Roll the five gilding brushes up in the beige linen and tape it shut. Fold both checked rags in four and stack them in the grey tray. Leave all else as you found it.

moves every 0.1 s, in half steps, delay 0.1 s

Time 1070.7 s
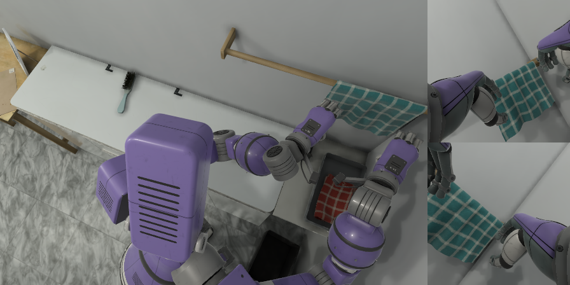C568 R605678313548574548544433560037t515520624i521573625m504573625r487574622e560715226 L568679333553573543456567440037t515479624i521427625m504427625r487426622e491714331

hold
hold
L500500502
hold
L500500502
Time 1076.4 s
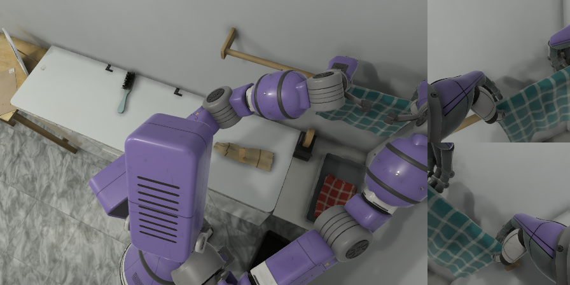C568 R618666336525596515539476589021t515529624i521565625m504564626r487560622e558665258 L576666354529595513461524411022t515473624i521435625m504436625r487438622e493671343

Rt500505500i500495500m500498499r500493499 Lt500496500i500504500m500505500r500500499
Rt500506500i500495500r500497499 Lt500495500i500504500m500506500r500499499
Rt500502500i500494500 Li500505500m500504499
R502504498t500506499i500496499m500497499r501497499 Lt500496500i500506500m500502499
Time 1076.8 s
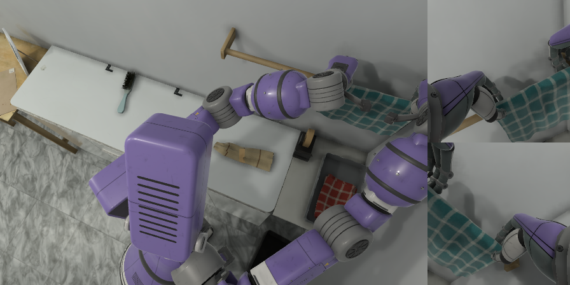C568 R618666336526595515539475589019t515529625i521563626m504563626r487558623e558665258 L576666354529595513461524411018t516471625i521438626m504437627r487438621e493671343

Rt500511497i500492497m500495498r501497499 Lt499499499i500507499
Rt501514496i500491497m500494498r501497499 Lt500493498i500504498m501505498
Rt501512497i500492498 L500504498500500502500t500488497i500507497m501507498
Rm500495499 Lt501484496i500509497m500508497r501501500
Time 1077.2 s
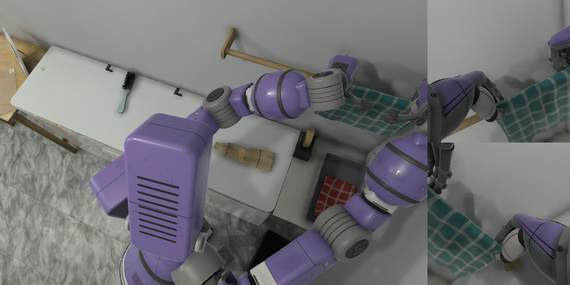C568 R618666336526595515539475589018t515530625i522563626m504562626r487557622e558665258 L576666355529595513461524411018t515471625i521439626m504438626r487438621e493671343

Lm500508497
Lr500501500
hold
hold
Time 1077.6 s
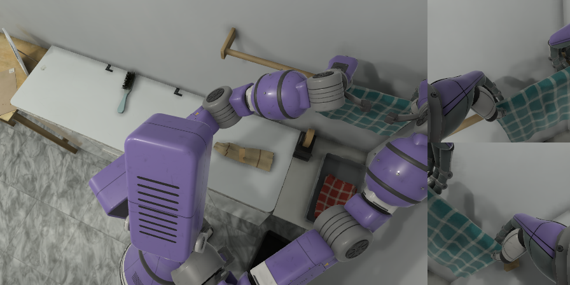C568 R618666336526595515539475589018t515530625i522563627m504563626r487557622e558665258 L576666354528595513461524411017t516470625i522439626m504437627r488438621e493670343

hold
hold
hold
hold
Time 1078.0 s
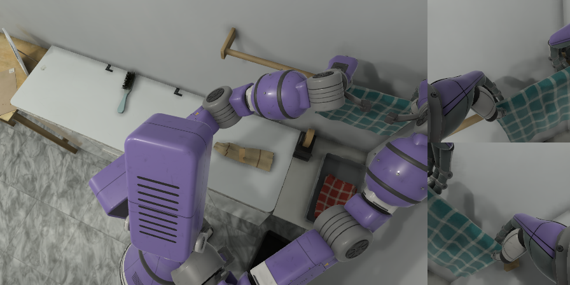C568 R618666336526595515539475589018t515530625i522563627m504563626r488556622e558665258 L576666354528595513461524411017t516470625i522439626m504437627r487438621e493670343

hold
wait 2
L502502498e496494503
R502502498 L502500498t501483495i499511497r500502500e495490505
Lm500509497e495490505
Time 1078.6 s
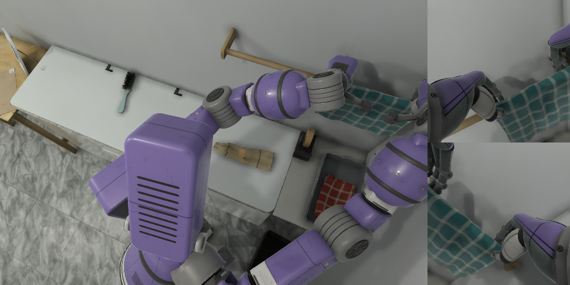C568 R618666336526595515539475589018t515530625i522563627m504563626r488556622e558665259 L576666354528595513461524411017t516470625i522439626m504437627r487438621e493669344

R499500496 L500498498
L500498498i499511496r500502499e496490503
R500498498 L500498498r501503499e493486505
L499496496e493486505
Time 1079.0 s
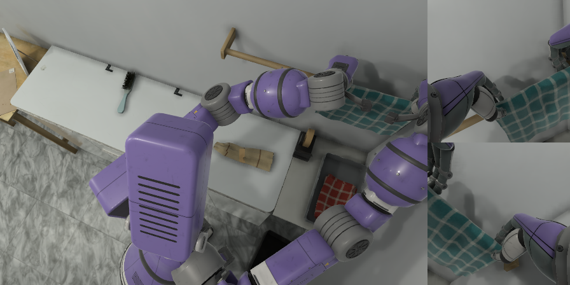C568 R618666336525596515539476589018t515530625i522563627m504563627r488556622e558665258 L576665354528595513460524411016t515470625i521439626m503438627r487439622e492667345

R499498496 Lr500502500e494488503
R499496496 L499498496
Ri499491497m500494498 L500498498e494490503
R500500498t500511497i499491497 L500502498t500493498i500504499m501506497e493490505
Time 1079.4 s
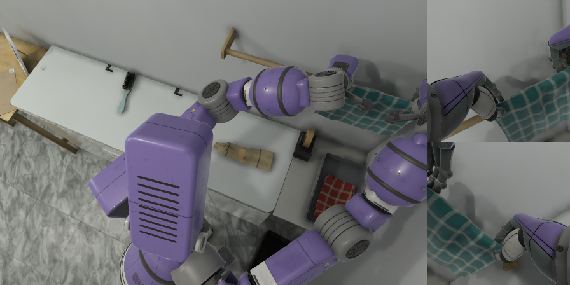C568 R618664335526595515539475589013t515533625i522562626m504561626r488555621e558664258 L576664354529595513461525411008t516464623i521443625m503438627r487440622e491664345

R502502500498500500500t501510497i499491497m500496498r500499500 Lt499498500i500502500m501505498e493492505
Rt501509497i499491497 L502504500
R502504500t501509497m500497499 L502502500r500501500
R500504500r500499500 Lt499496499i499503499m500506498
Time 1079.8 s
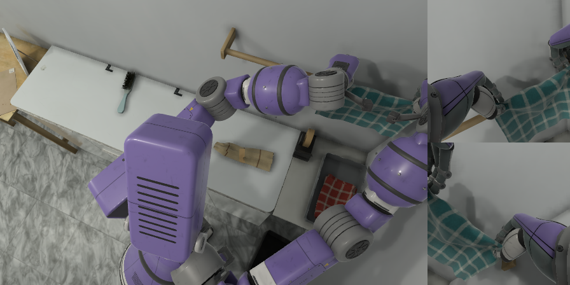C568 R618664335526595515539476589005t515538623i521559625m504557624r488554621e558663258 L576664354529595514461525411005t516462623i521444625m504440626r487441622e490662346

R500502500t501506498 L500502500t500495498i499504498
Rt501507498i500493498 L500500500t500494498m500506498r500501500
R500502500t501508497r500499499 Lt500493497i500505498r500502499
R500500500i500492498m500498499 L500500498t500492497m500506498
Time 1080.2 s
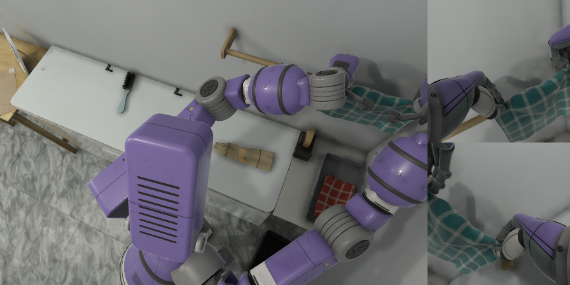C568 R617663335526596515539476589002t515540622i521557625m504557624r488553621e558663258 L576663354528595513461524411003t516461623i520445624m504442625r487442622e490662346

Rt501508497 L500500498t501491497i500506498
R500500500 L500498498
Rm501498499 Lm501505498
R500498498t501508497 L500498498
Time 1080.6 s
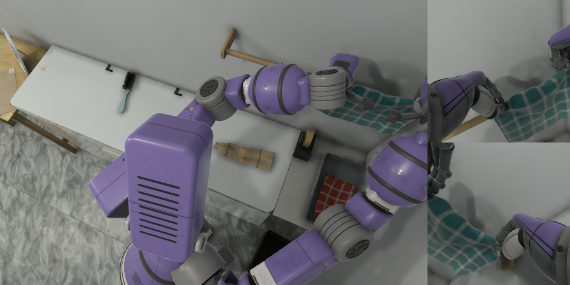C568 R617663335526596515539476589001t515541622i521557625m504556624r488552620e558662259 L575663354528595513461524411001t516459623i521445624m503443625r487444621e490662346

hold
R500498500 L500498498
R500498500
R500496498 L500498500
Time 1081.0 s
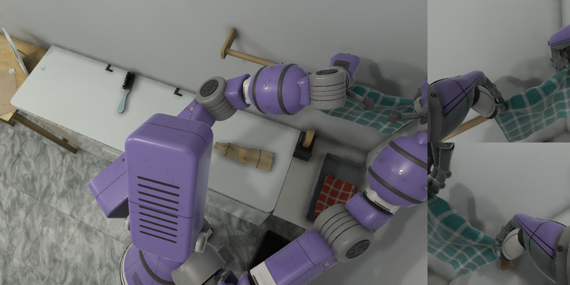C568 R617663335525596514539476589001t515541622i521556625m505556624r488552620e558662259 L575662353528595513461524411000t516459623i521445625m504444625r487444621e490662345

L500498500
R500498500 L500498500
Rm500497499
hold
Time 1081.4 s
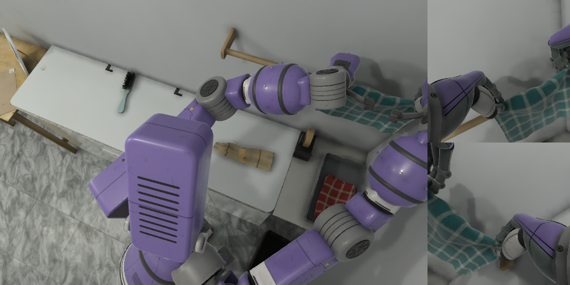C568 R617662335525596515539476589001t515541622i521556625m505557624r488552620e558662259 L575662353528595513461524411000t516459623i521445625m504444625r487444621e490661345

hold
hold
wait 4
R497496494504500499500 L497496494504500497500
R493490485508500497500 L492490487508500497500e493492505
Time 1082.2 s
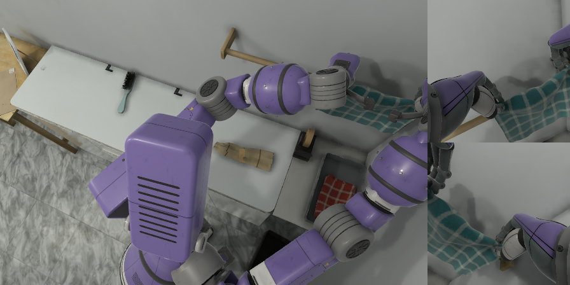C568 R617662335526595516539475589000t515541622i521556625m504556624r488552620e558663258 L575661353529595514461525412000t516459623i521445625m504444625r487444621e490661345

R489488473509500494500 L486488476511500494500e486484511
R484488466513500494500 L480488467513500494500e480482514
R480496465515502495500 L476496466513502494500e478484516
R476502468516504497500 L476500468515506493500e479492518
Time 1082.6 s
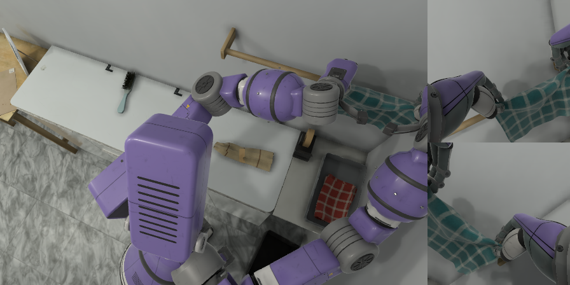C568 R614659328531592524538465585000t515541622i521556625m504557624r488552620e564674250 L571659347534591523462536415000t516459623i521445625m504444625r487444621e486658348

R479504475514504498500 L479504475511506496500
R485506482510502498500 L485504482508502497500
R492502491 L492502491
hold
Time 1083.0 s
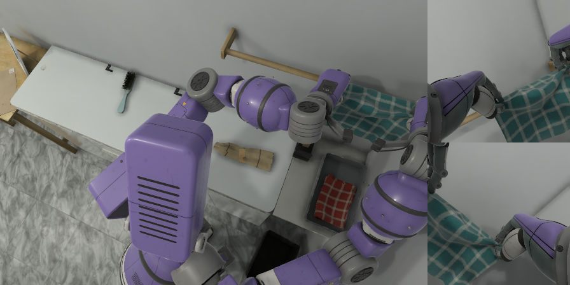C568 R610660324533589531539457581000t515541622i521556625m504557624r488552620e566682245 L568660343537588529461543418000t516459623i521444625m504444625r487444621e484658350

R500500500
hold
hold
L500500500500502500500
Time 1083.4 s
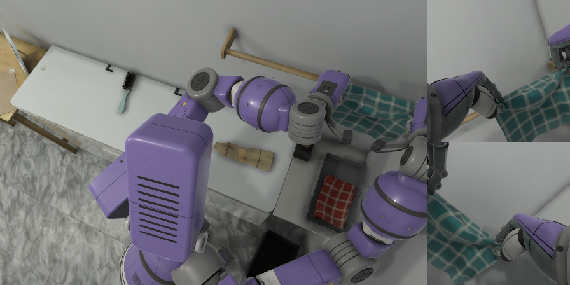C568 R610660324532590531539458582000t515541622i521556625m504557624r488552620e566682245 L568660343537588528461542418000t516459623i521444625m504444625r487444621e484658350

B495501502
B482504508
B467507515
B456510520
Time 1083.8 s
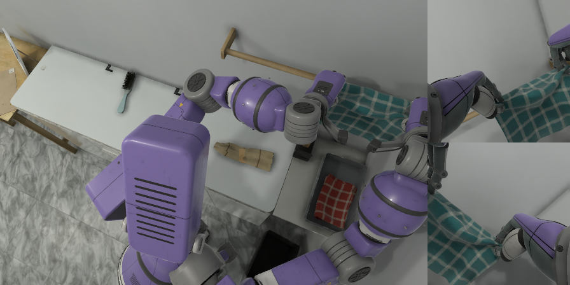C568 R604661325531590531538458583000t515541622i521556625m504557624r488552620e559682244 L561661343536589529462542418000t516459623i521444625m504444625r487444621e475658348

B452510521
B456509520
B468507514
B485504507
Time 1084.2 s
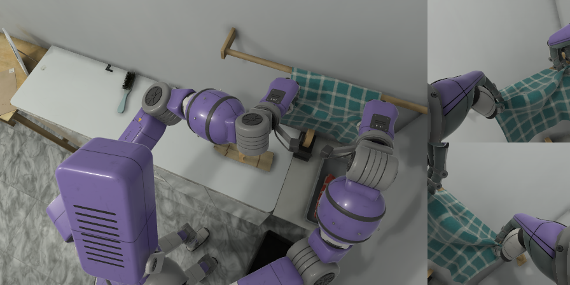C568 R579659324530589533533457584000t515541622i521556625m504557624r488552620e542682242 L535659339535588531467543416000t516459623i521444625m504444625r487444621e452658340

hold
hold
hold
hold
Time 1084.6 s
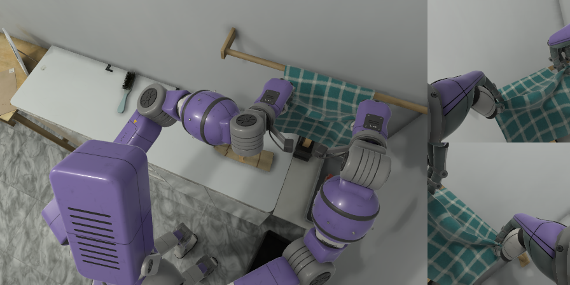C568 R580660325529590533533458585000t515541622i521556625m504557624r488552620e541682242 L536660340535589531467542415000t516459623i521444625m504444625r487444621e451658340

hold
hold
hold
hold
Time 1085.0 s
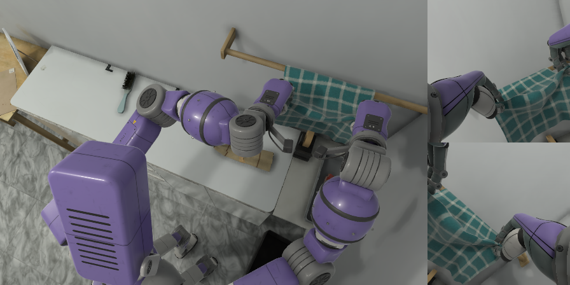C568 R579660325530590533532458585000t515541622i521556625m504557624r488552620e541682242 L535660340535588531467543416000t516459623i521444625m504444625r487444621e451658340

hold
hold
hold
hold
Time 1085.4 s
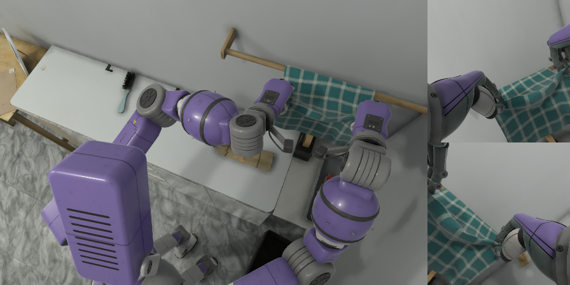C568 R579660325530590533532458585000t515541622i521556625m504557624r488552620e541682242 L535660340535588531467543416000t516459623i521444625m504444625r487444621e451658340

hold
hold
hold
hold
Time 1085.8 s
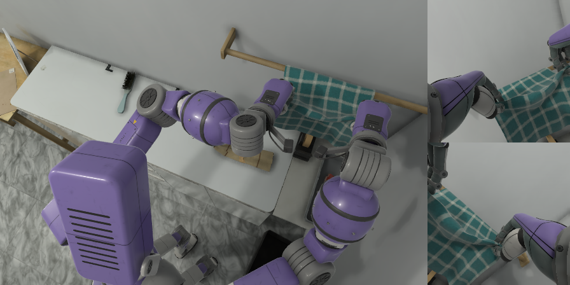C568 R579660325530590533532458585000t515541622i521556625m504557624r488552620e541682242 L535660340535588531467542416000t516459623i521444625m504444625r487444621e451658340

hold
hold
hold
hold
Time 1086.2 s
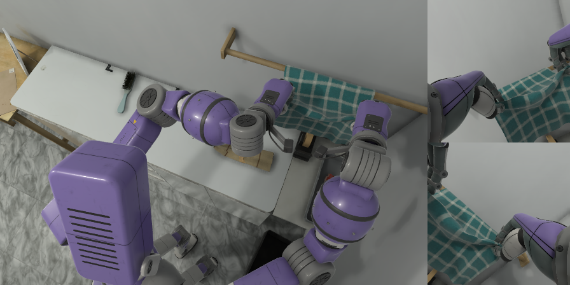C568 R579660325530590533532458585000t515541622i521556625m504557624r488552620e541682242 L535660340535588531467542416000t516459623i521444625m504444625r487444621e451658340

hold
hold
hold
hold
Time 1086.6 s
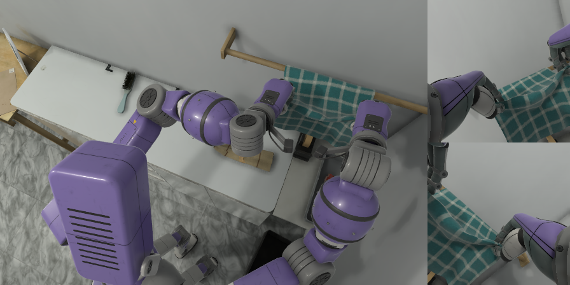C568 R579660325530590533532458585000t515541622i521556625m504557624r488552620e541682242 L535660340535588531467542416000t516459623i521444625m504444625r487444621e451658340

R495508493504502499500 L493508495504502499500
R489518486508502499500 L488518488506502499500
R484530480510502498500 L481530483510502498500
R480538479512502498500 L479536481511504496500
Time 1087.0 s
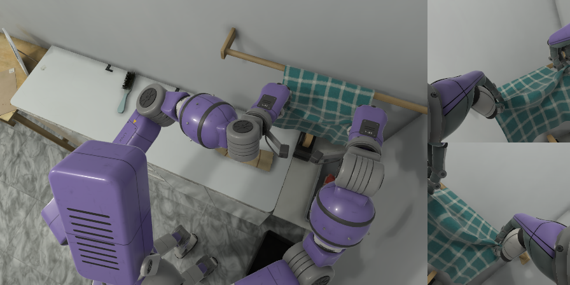C568 R577663322531587537533453582000t515541622i521556625m504557624r488552620e542689238 L533663338536587535467547418000t516459623i521444625m504444625r487444621e450661342

R478546479512504500500 L477544484511504496500t500492497
R479546483510504500500 L477546486510504498500
R482544487506502501500 L480546487506504501500
R482548489502502502500 L482546489e490520510
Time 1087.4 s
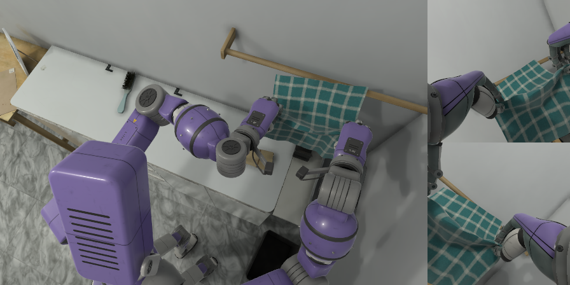C568 R573673319532584543535447577000t515541622i521556625m504557624r488552620e541702231 L528673335539583540465553423000t516459622i521444625m504444625r487444621e446667345

R482550489500502502500 L484548491500502502500e490520510
R484548491500502502500 L484548491e490524510
R484548493500502502500 L483548493500502502500e489526508
R484550493500502502500 L484550493500504502500e487526508
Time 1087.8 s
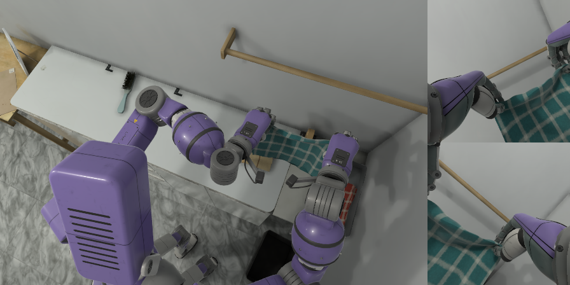C568 R569684316532584543537447576000t515541622i521556625m504557624r488552620e539711227 L524684333539583540463554424000t516459622i521444625m504444625r487444621e444672347

R485550495 L484552493e489526508
R487548494498502502500 L487548494498502502500
R487550494497502505500 L487548496496502503500
R487550496495502505500 L487548496494502503500
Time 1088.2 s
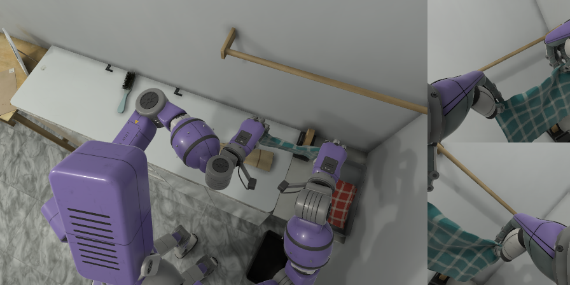C568 R566695315531585542539448576000t515541622i521556625m504557624r488552620e536718222 L521695331539584538461552424000t516459622i521444625m504444625r487444621e442678349

R487548498492502503500 L487548496492500503500
R487550498492500503500 L487552496492500503500
R489550498492500503500 L489550498492502503500e487522504
R489548498492502503500 L491546497492502503500e487518504
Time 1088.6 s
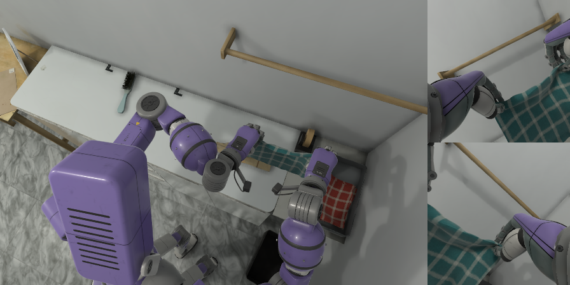C568 R563706314529588537541453578000t515541622i521556625m504557624r488552620e533723220 L518706330537587533459547422000t516459622i521444625m504444625r487444621e439684350

R492538499494502503500 L492538499e490516502
R494528499496500503500 L494528501496500503500
R496516499 L496516499
hold
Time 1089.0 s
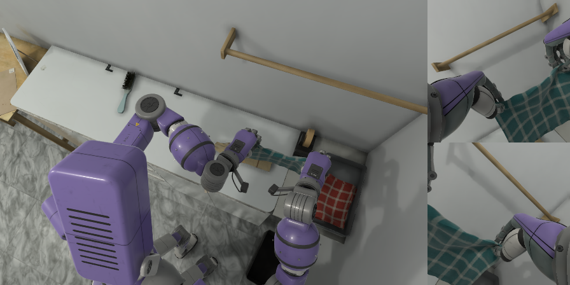C568 R561713314528590534542456580000t515541622i521556625m504557624r488552620e531725218 L517713330536589530458544420000t516459622i521444625m504444625r487444621e437687350

L500500500
hold
hold
hold
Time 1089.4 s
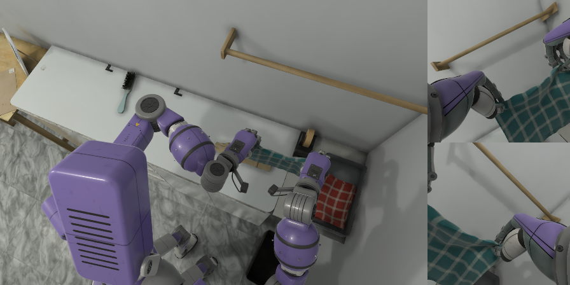C568 R561713314528590534542456580000t515541622i521556625m504557624r488552620e531725218 L517713330536589530458544420000t516459622i521444625m504444625r487444621e437687350

hold
hold
hold
hold
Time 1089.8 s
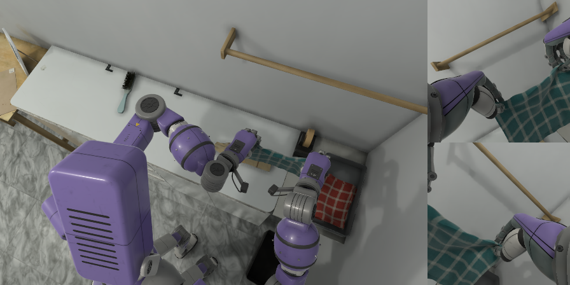C568 R561712314528590534542456580000t515541622i521556625m504557624r488552620e531725219 L517713330536589530458544420000t516459622i521444625m504444625r487444621e437687350

hold
hold
hold
hold
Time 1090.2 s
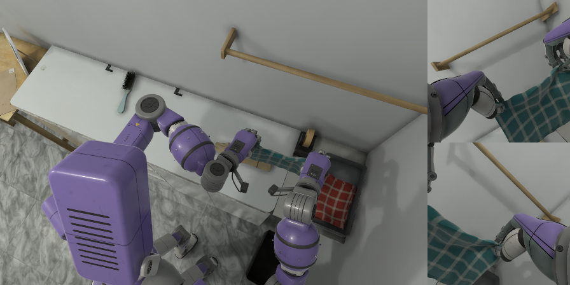C568 R561712314528590535542456579000t515541622i521556625m504557624r488552620e531725219 L517713330536589530458544420000t516459622i521444625m504444625r487444621e437687350

hold
hold
hold
hold
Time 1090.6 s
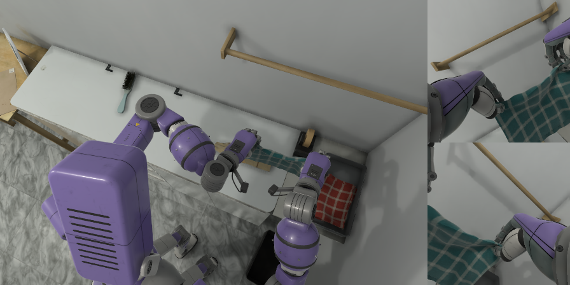C568 R561712314528590535542456579000t515541622i521556625m504557624r488552620e531725219 L517713330536589530458544420000t516459622i521444625m504444625r487444621e437687350

hold
hold
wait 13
B500500504
B500500515
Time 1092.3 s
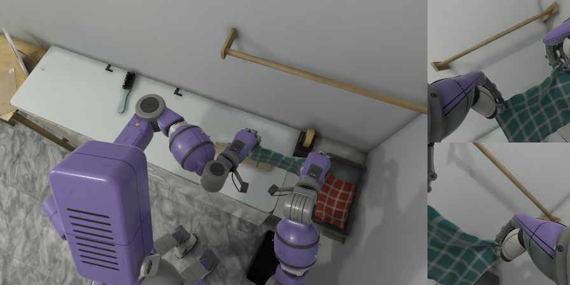C568 R561712314528590535542456579000t515541622i521556625m504557624r488552620e531725219 L517713330536589530458544420000t516459622i521444625m504444625r487444621e437687350

B500501530
B499501544
B499501556
B499501565
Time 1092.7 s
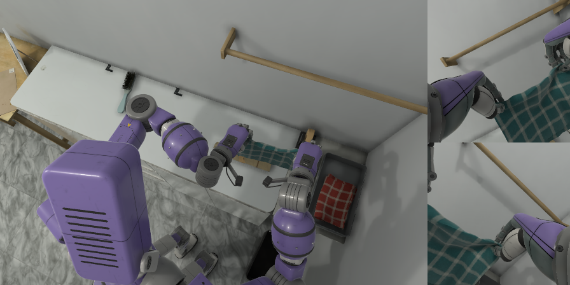C568 R552713327524590537534456583000t515541622i521556625m504557624r488552620e533725232 L506713339532589534467544416000t516459622i521444625m504444625r487444621e422687350

B499501569
B499501569
B499501565
B499501558
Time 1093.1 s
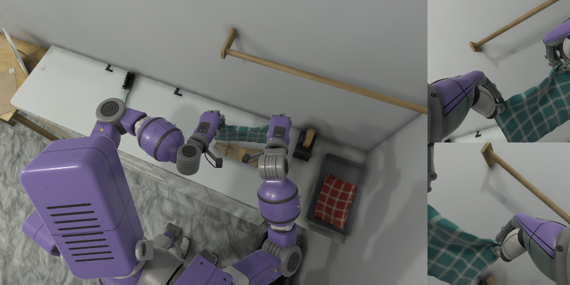C568 R530713351516590541515456589000t515541622i521556625m504557624r488552620e531725254 L483713353525589539485544411000t516459622i521444625m504444625r487444621e398687346

B499501546
B500501533
B500500517
hold
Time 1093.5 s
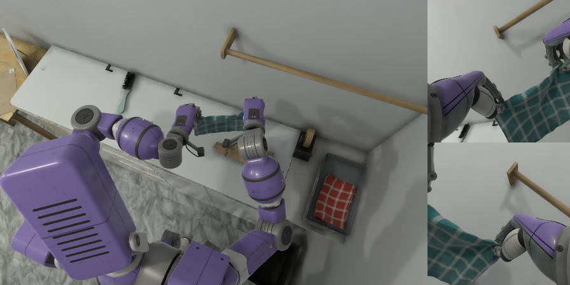C568 R515712362511590543505456590000t515541622i521556625m504557624r488552620e528725263 L468713358520589542496544410000t516459622i521444625m504444625r487444621e387687343

B500500501
B500500502
B500500505
B500501507
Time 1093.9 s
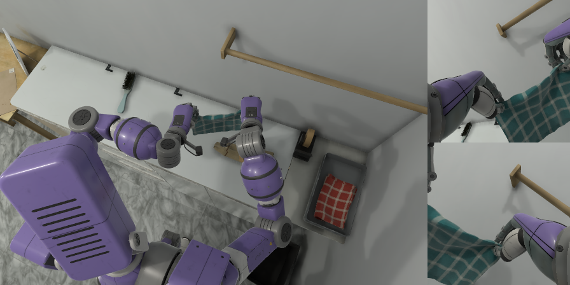C568 R513712364510590543503456590000t515541622i521556625m504557624r488552620e528725265 L466713359519589542497544410000t516459622i521444625m504444625r487444621e385687342

B500501508
B500500509
B500500511
B500500513
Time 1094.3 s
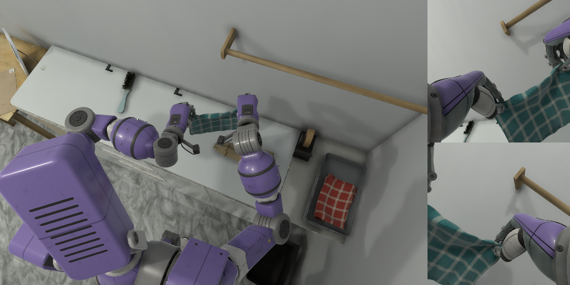C568 R510712365509590543501456590000t515541622i521556625m504557624r488552620e527725267 L463713360518589543499544410000t516459622i521444625m504444625r487444621e383687341

B499500514
B499500514
B500500515
B500501516
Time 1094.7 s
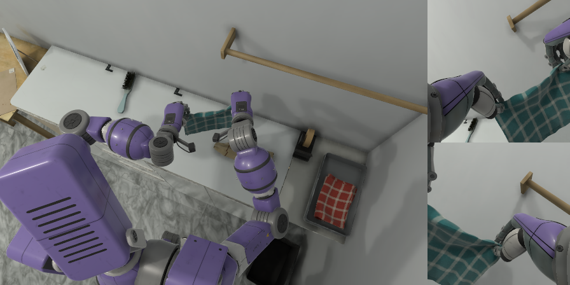C568 R504712369507590544497456590000t515541622i521556625m504557624r488552620e525725272 L457713361516589544503544410000t516459622i521444625m504444625r487444621e378687339

B500501517
B500500517
B500500517
B499500517
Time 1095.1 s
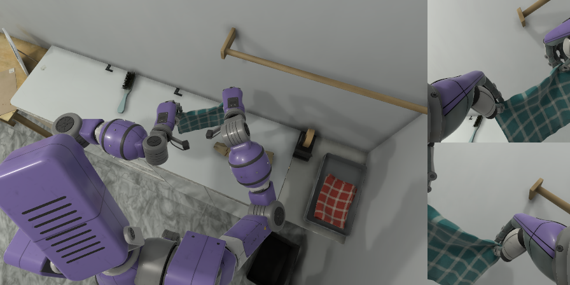C568 R497712373505590544492456590000t515541622i521556625m504557624r488552620e523725277 L451713363514589544508544410000t516459622i521444625m504444625r487444621e372687336

B499500517
B500500517
B500501516
B500501516
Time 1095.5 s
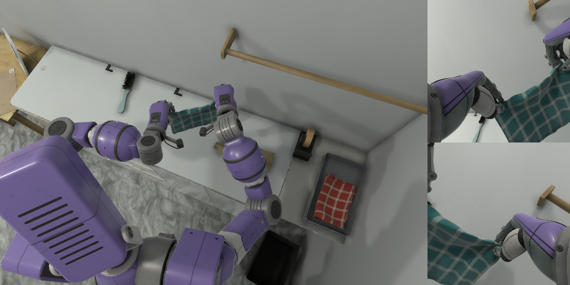C568 R489712376503590544488456589000t515541622i521556625m504557624r488552620e521725282 L444712363511589545513544411000t516459622i521444625m504444625r487444621e367687333

B500500515
B500500515
B500500514
B500500512
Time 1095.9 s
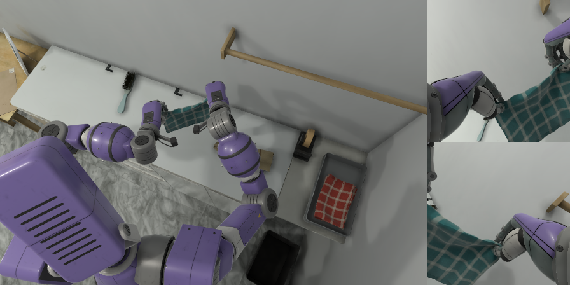C568 R483712379500590544484456588000t515541622i521556625m504557624r488552620e518725286 L438713364509589546517544412000t516459622i521444625m504444625r487444621e363687330

B500500511
B500500509
B500500508
B499501507
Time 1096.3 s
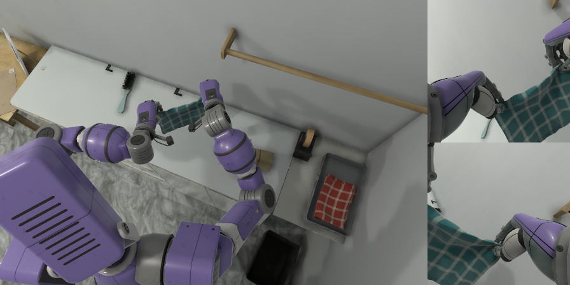C568 R479712380499590544481456588000t515541622i521556625m504557624r488552620e517725288 L434713364508589546519544412000t516459622i521444625m504444625r487444621e360687328

B499501505
B500500503
hold
hold
